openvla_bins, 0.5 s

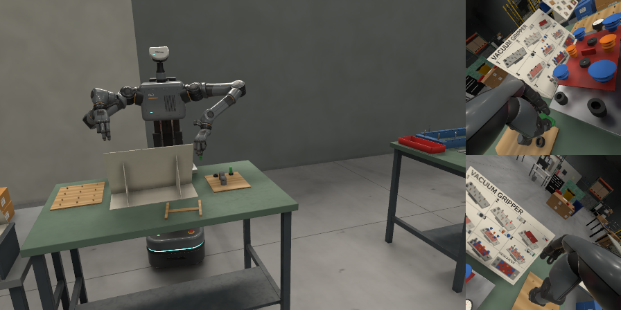R -637 -97 1741, 4 96 29, 30 26 -92, 61, tips 17 8 124, 27 85 125, 6 85 125, -13 40 67. L -186 -12 1970, 4 96 28, 34 -27 90, 6, tips 17 -35 123, 24 -57 124, 6 -58 125, -14 -43 56. Base. Camera 692, -4 -96 -29

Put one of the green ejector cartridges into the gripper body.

128 128 128 128 128 128 161 128 128 128 128 128 128 128 128 128 128 128 128 69 104 156 128 149 134 0 128 128 128 128 128 128 128 128 128 128 128 128 128 128 128
